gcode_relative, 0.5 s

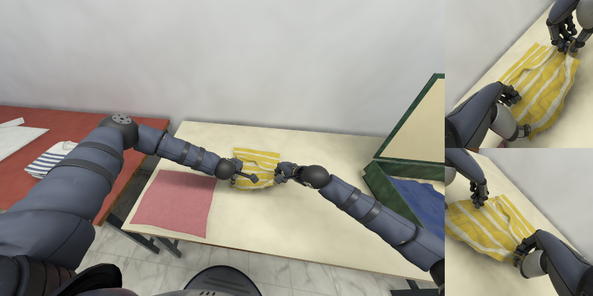R 538 -173 43, 5 2 -100, 96 29 6, 0, tips 16 45 121, 21 59 125, 4 58 124, -13 54 121, -28 57 109. L 531 19 31, 5 -1 -100, -97 23 -5, 55, tips 15 -12 124, 21 -82 125, 4 -82 125, -12 -82 122, -28 -84 109. Base. Head 10 45. Camera 130 14 615, 70 12 -71, 17 -99 0

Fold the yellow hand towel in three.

T2 G91 G1 X0.5 Y0.0 Z-13.6 A0.0 B0.0 C0.0 S55.7
